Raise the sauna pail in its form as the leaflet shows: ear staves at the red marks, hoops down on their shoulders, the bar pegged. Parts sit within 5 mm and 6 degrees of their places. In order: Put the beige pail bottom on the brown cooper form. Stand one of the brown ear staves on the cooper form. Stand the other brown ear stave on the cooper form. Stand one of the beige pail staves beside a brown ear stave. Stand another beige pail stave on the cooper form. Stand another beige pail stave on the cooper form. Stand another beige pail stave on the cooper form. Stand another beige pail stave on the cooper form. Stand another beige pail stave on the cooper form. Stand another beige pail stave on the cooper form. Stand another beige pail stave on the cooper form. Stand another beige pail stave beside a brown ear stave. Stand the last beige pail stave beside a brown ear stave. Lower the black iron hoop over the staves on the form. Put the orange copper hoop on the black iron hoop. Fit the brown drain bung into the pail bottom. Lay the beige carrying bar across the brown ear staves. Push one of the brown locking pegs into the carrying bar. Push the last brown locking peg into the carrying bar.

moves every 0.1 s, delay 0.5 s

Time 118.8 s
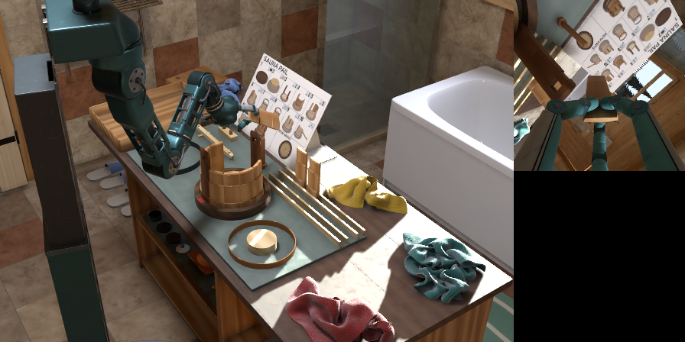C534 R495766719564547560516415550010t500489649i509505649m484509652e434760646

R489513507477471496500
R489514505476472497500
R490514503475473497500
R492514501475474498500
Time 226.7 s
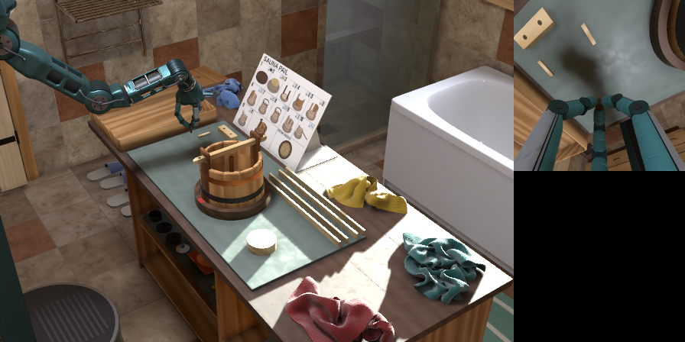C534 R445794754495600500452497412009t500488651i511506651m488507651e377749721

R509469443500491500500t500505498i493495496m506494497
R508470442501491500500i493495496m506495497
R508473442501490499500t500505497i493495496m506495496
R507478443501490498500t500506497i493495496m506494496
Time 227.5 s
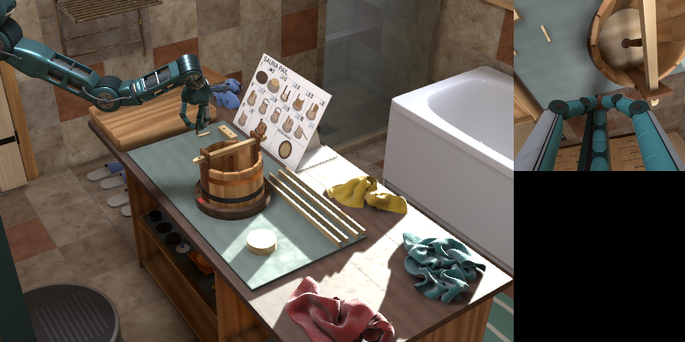C534 R455767706495600500477499403009t500488652i511506651m488507651e392731696

R500517485499496498500i493495496m506494496
R500513493i493495496m506494496
R500506497i493495496m506494496
Ri493495496m506494496
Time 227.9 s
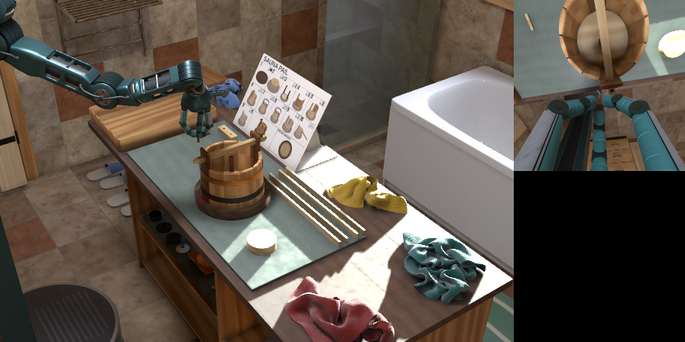C534 R456765688498600501488500401009t500488651i511506651m488507651e394724685

R500501500i493495496m506494496
Ri493495496m506494496
Ri493495496m506494496
R500501501500500499500i493495496m506494497
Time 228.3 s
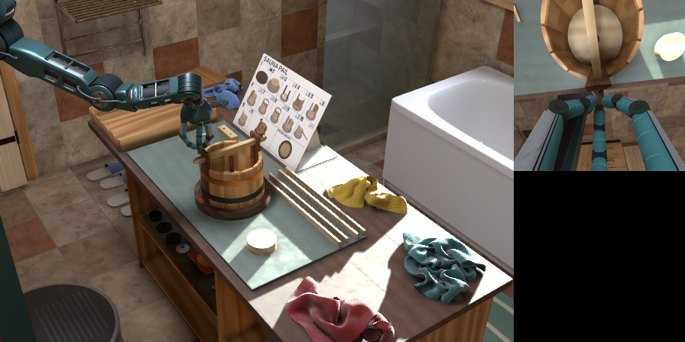C534 R457770683500600500492500400009t500488651i511506651m488507651e393725683

R500504501501500499500i493495496m506494497
R500508501501500499500i493495496m506494496
R501508500i493495496m506494496
R500507500i493495496m506494496
R500505500i493495496m506494496
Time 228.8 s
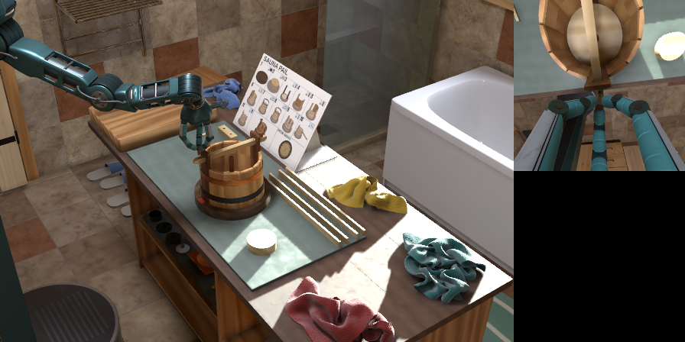C534 R457771683500600500492500400009t500488651i511506651m488507651e393725683

R500505501i493495496m506494496
R500504501i493495496m506494496
R500504500i493495496m506494496
R500502500i494495496m506494496
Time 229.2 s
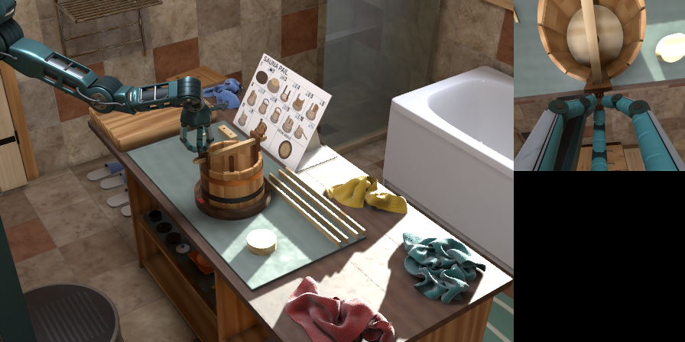C534 R457774683501600501492501400009t500488651i511506651m488507651e392726683

Ri494495496m506494496
Ri493495496m506494496
Ri493495496m506494496
Rt500503498i496497498m503496498
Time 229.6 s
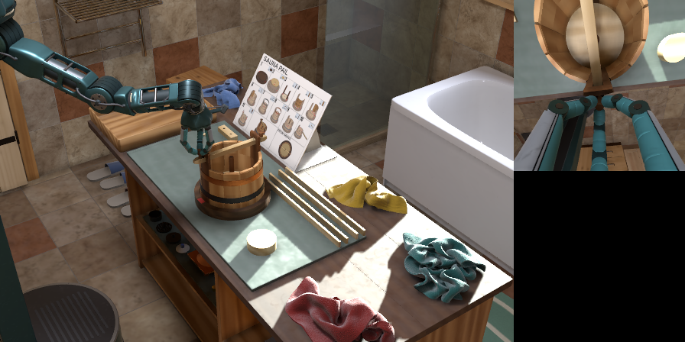C534 R457776684501600501492501400009t500488651i511506651m488507651e392727683

Rt500501500i499499500m501499500
Rt500499500i501500500m499500500
R499499500t500498500i501501500m499501500
R499498500i502501499m498501499
R499498499t500497500i502501500m498501500
R500498499t500495500i504502500m496502500
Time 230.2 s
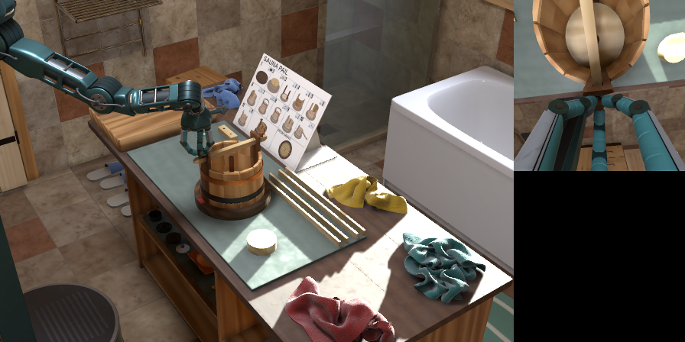C534 R457776684501600501492501400010t500487651i511507652m488507651e392727683

R500498500t500495501i504502501m496502501
R500496500t500496501i504502501
R499490500m498501501
R501483499500500499500
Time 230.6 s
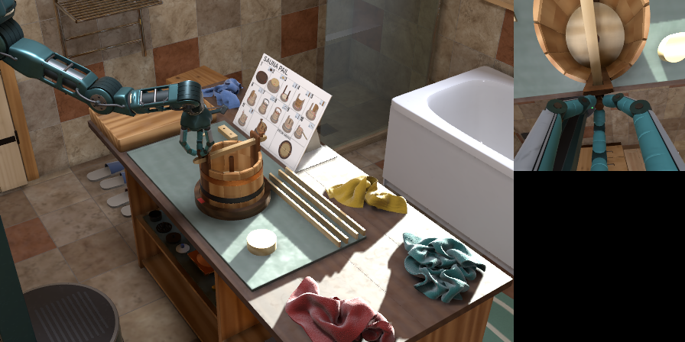C534 R457776684501600501492501400014t500485652i513508651m486508651e392727683

R505480497500500497500t500499500
R509480496500500496500
R510485496500500496500
R509490496500500497500
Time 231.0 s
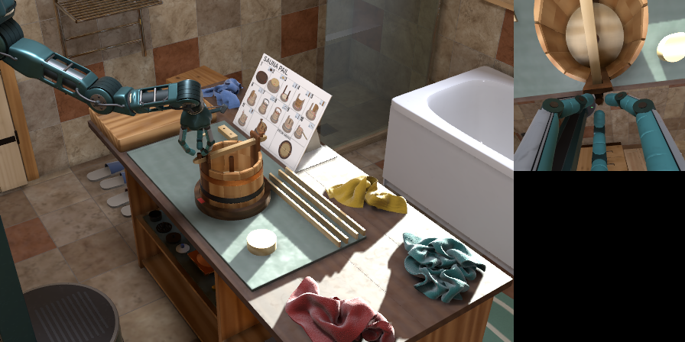C534 R457774683501600501492501400023t500480652i517510652m483510652e392727683

R506495498500500498500
R503496499
R501499500
hold
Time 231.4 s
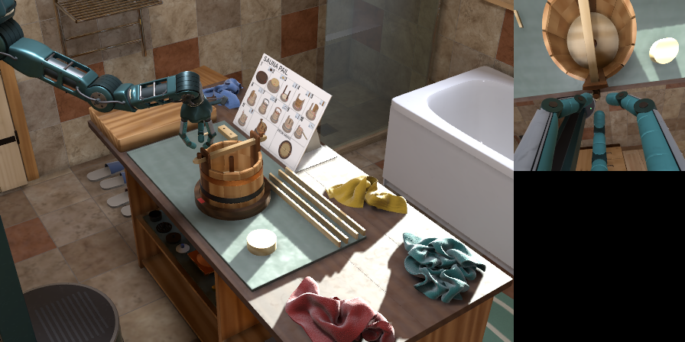C534 R459766682505600501492501400025t500479652i518510652m482510652e393723682

hold
hold
R500495493t500496500i504502500m496502500
R500489484t500490500i509505500m491505500
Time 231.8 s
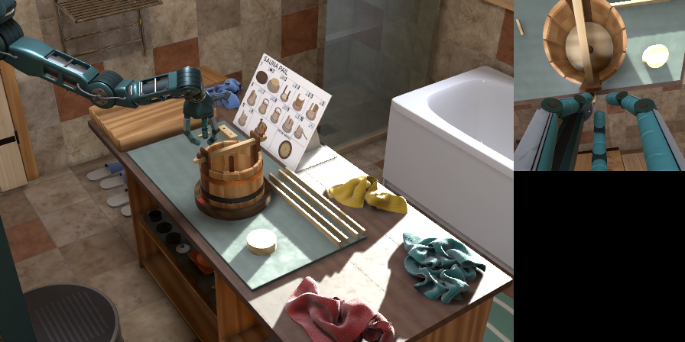C534 R462764681508600501492501400025t500479652i518510652m482510652e394721681

R500483475t500485500i513507500m487508500
R499480472t500483500i515509500m485509500
R500482475t500483500i516509500m484509500
R500487481t500488500i512507500m488507500
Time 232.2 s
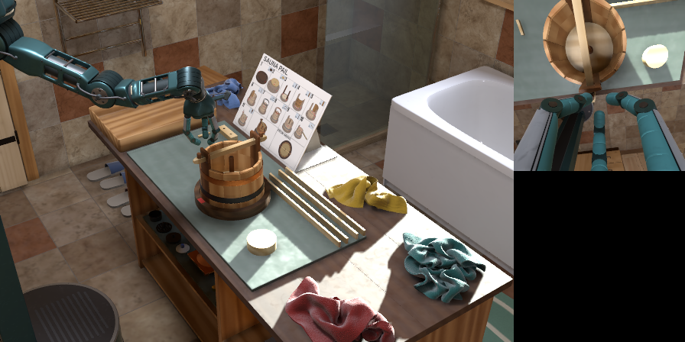C534 R462763680508600501492501400027t500478652i519511653m481511653e394720681

R500493489
R500496495
hold
hold
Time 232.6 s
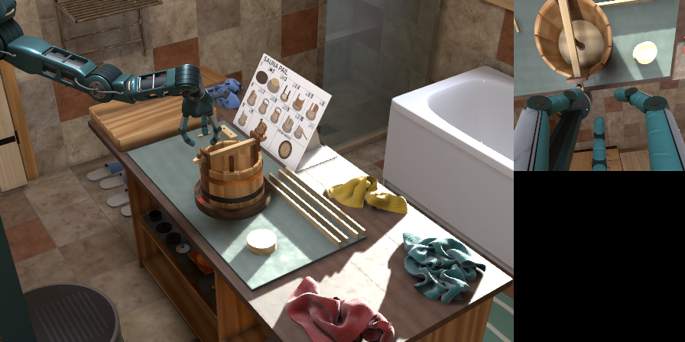C534 R462756670508600501492502400065t500458653i535520653m465520653e395711674

hold
hold
hold
hold
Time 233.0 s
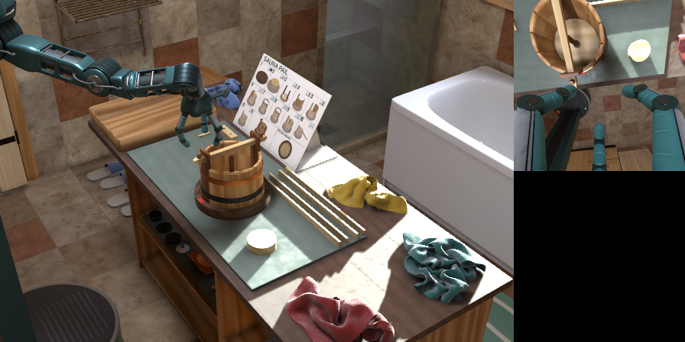C534 R462754667508600501492501400080t500452653i542524653m458524653e395707672

hold
hold
hold
hold
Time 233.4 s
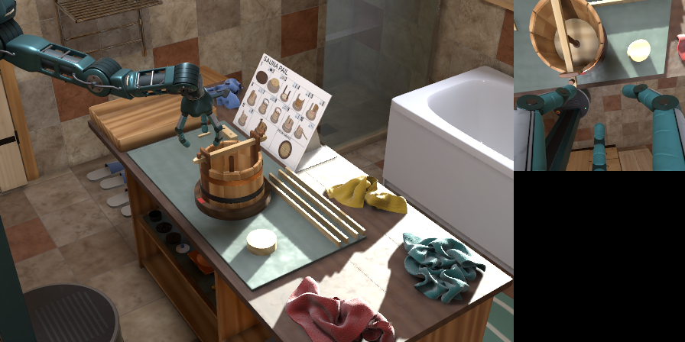C534 R462754667508600501492501400080t500452653i542524653m458524653e395707673

hold
hold
hold
hold
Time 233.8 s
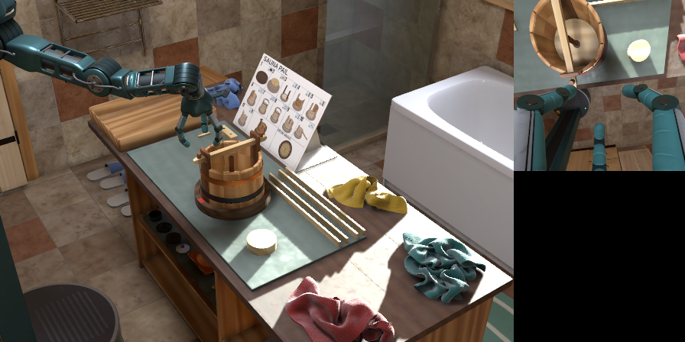C534 R462754667508600501492501400080t500452653i542524653m458524653e395707673

done
